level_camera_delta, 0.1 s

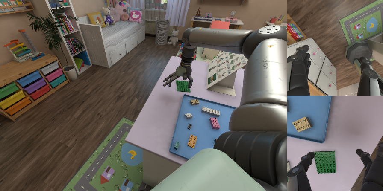R 239 489 612, -1 100 0, -100 -1 10, 111, tips 0 -65 145, 23 102 129, 0 63 147, -23 102 129. L -666 342 -60, 0 100 0, 85 0 52, 126, tips 0 76 145, 23 -74 147, 0 -74 147, -23 -74 147. Base. Head -32 43. Camera 574, 0 69 72, 100 0 0

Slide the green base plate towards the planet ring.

R537518534501504500501t500500500i500500501m500500500r500500501 L500500500 B500500500
